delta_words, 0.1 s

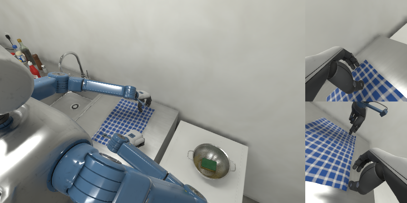R -98 1029 578, 2 100 4, 58 -4 81, 48, tips 22 31 177, 33 100 179, 9 100 178, -14 57 94, -30 56 85. L -34 1019 914, 1 100 1, -58 1 -81, 58, tips 21 -27 177, 34 -106 178, 9 -106 178, -14 -57 94, -31 -55 85. Camera 1149, 2 72 69, 100 -3 0

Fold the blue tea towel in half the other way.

R right 6 up 14 away 22 ccw 2 open 16t499491500i500511500m500511500r500499500l500500500 L left 38 up 10 near 11 ccw 2 open 18t500510500i500491500m500491500r500500500l500500500
